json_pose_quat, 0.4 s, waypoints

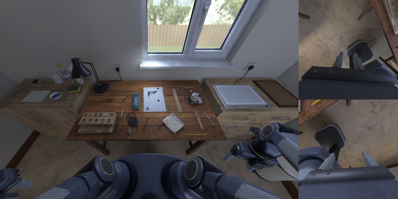R 116 -399 254, -17 6 -98, -33 -94 0, 87. L 28 473 284, 0 0 -100, 77 -64 0, 31. Base. Head 0 50. Camera 46 0 781, 64 0 -76, 0 -100 0
{"right": {"position": [0.116, -0.399, 0.254], "rotation": [0.014, -0.982, 0.168, 0.090], "gripper": 0.087}, "left": {"position": [0.028, 0.473, 0.284], "rotation": [0.001, 0.906, 0.423, 0.000], "gripper": 0.031}, "base": [0.000, 0.000, 0.000], "head": [0.000, 0.871]}

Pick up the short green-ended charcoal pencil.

{"right": {"position": [0.198, -0.336, 0.227], "rotation": [-0.015, -0.982, -0.078, 0.174], "gripper": 0.071}}
